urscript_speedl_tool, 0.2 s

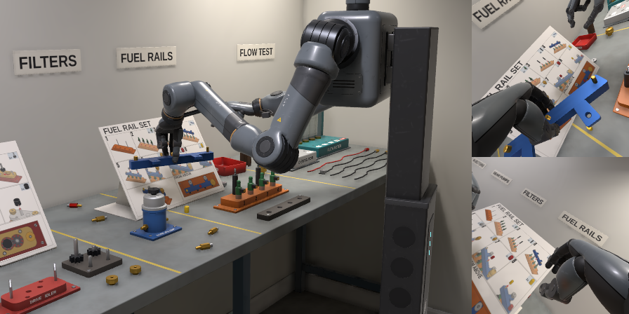R -53 323 1969, -60 79 14, -77 -61 17, 30, tips 17 23 124, 26 71 125, 6 70 125, -13 40 67. L -188 364 1680, 0 100 0, 42 0 -91, 22, tips 17 -29 123, 25 -68 124, 6 -67 125, -14 -43 56. Base. Camera 544, 0 21 98, 100 0 0

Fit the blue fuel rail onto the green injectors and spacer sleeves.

speedl(in_tool([-0.003, -0.003, -0.003, 0.00, 0.00, 0.00]), a=5) # right
rq_move(173) # right
set_thumb([0.000, 0.000, 0.000]) # right
set_index([0.000, 0.000, 0.000]) # right
set_middle([0.000, 0.000, 0.000]) # right
set_ring([0.000, 0.000, 0.000]) # right
speedl(in_tool([0.005, -0.002, -0.001, 0.00, 0.00, 0.00]), a=5) # left
rq_move(235) # left
set_thumb([0.000, 0.000, 0.000]) # left
set_index([0.000, 0.000, 0.000]) # left
set_middle([0.000, 0.000, 0.000]) # left
set_ring([0.000, 0.000, 0.000]) # left
set_base([-0.201, 0.008, -0.45])
